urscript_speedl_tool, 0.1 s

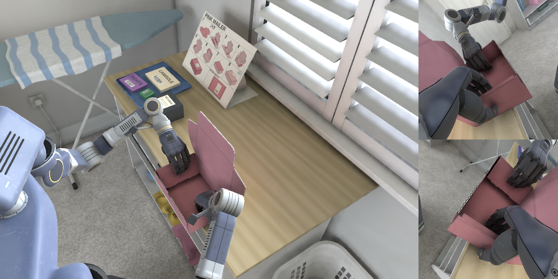R -18 996 597, 2 100 -3, -50 3 86, 46, tips 15 19 124, 21 83 125, 4 76 125, -12 73 122, -28 75 109. L -132 962 779, 16 95 -25, -50 30 81, 31, tips 15 -24 124, 21 -71 126, 4 -70 125, -13 -70 122, -27 -71 109. Base. Camera 1773, -1 72 69, 100 1 0

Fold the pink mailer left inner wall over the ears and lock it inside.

speedl(in_tool([0.000, 0.000, 0.000, 0.00, 0.00, 0.00]), a=5) # right
rq_move(143) # right
set_thumb([0.000, 0.000, 0.000]) # right
set_index([0.000, 0.000, 0.000]) # right
set_middle([0.000, 0.000, 0.000]) # right
set_ring([0.000, 0.000, 0.000]) # right
set_little([0.000, 0.000, 0.000]) # right
speedl(in_tool([-0.002, -0.001, 0.032, -0.73, 0.00, -0.01]), a=5) # left
rq_move(182) # left
set_thumb([-0.004, -0.031, -0.006]) # left
set_index([0.000, 0.000, 0.000]) # left
set_middle([0.000, 0.000, 0.000]) # left
set_ring([0.000, 0.011, 0.000]) # left
set_little([0.000, 0.019, 0.000]) # left
set_base([0.000, 0.000, 0.00])
